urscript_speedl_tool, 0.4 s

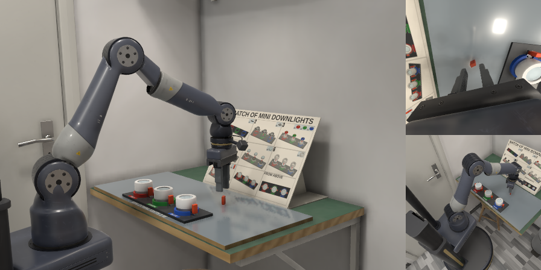R 49 384 1402, 0 100 0, -50 0 -87, 30. Base. Camera 453, 0 16 99, 100 3 0

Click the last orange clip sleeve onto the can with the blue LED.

speedl(in_tool([0.003, -0.001, 0.006, -0.01, -0.01, -0.01]), a=5)
rq_move(185)
set_base([0.000, 0.000, 0.000])
